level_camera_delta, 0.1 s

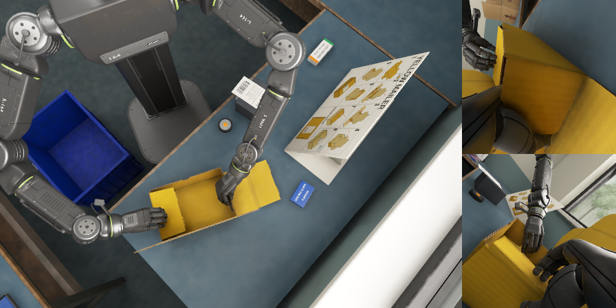R -221 964 64, 44 90 3, 86 -43 27, 34, tips 12 16 105, 18 63 105, 3 63 105, -11 63 102, -24 65 92. L -1 1025 130, 17 83 -53, 93 4 36, 0, tips 11 -32 104, 18 -41 105, 1 -42 104, -11 -43 102, -25 -44 93. Base. Camera 1045, 1 96 26, 100 -1 0

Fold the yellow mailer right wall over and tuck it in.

R508508503488502504499t500500500i500500501m500500500l500500500 L502506501498499500500t511460473i497520489m502508495r501506498l497504499 B500500500
